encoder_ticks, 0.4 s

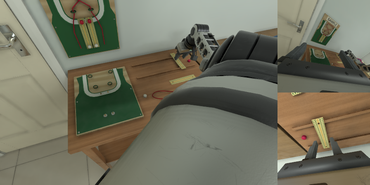R joints -5 48 42 62 43 -71 -15, 300 -719 847, 32 -21 -92, 55 83 0, 41. L joints 5 39 -6 138 -104 43 0, 399 93 1147, 55 -83 -7, -78 -54 32, 110. Torso joints 476. Base. Head -52 52. Camera 87 -59 1342, 38 -48 -79, -78 -62 0
1996,2590,2522,2749,2538,1235,1872,41,2110,2493,1985,3617,869,2541,2045,110,476,0,0,2048,1460,2639

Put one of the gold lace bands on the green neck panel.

2030,2590,2495,2691,2535,1271,1850,40,2109,2493,1985,3618,869,2541,2045,110,476,0,0,2048,1461,2639
